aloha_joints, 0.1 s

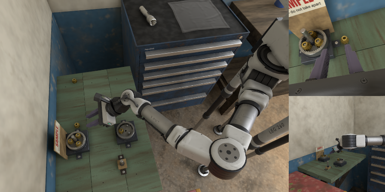R joints -50 92 102 108 146 57 -81, 895 -19 80, 80 1 -60, 1 -100 0, 32. Torso joints 628. Camera 765 321 786, -15 -51 -85, -98 18 6
[-0.878, 1.607, 1.789, 1.877, 2.545, 0.993, -1.406, 0.29, 0.628]

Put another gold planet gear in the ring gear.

[-0.801, 1.567, 1.806, 1.725, 2.568, 0.885, -1.351, 0.29, 0.628]
